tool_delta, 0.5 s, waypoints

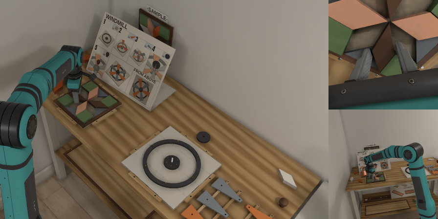R -316 1148 1188, 0 100 0, 2 0 -100, 45. Camera 1176, 5 71 70, 100 -7 0

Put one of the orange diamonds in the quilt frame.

R493495471500500486499
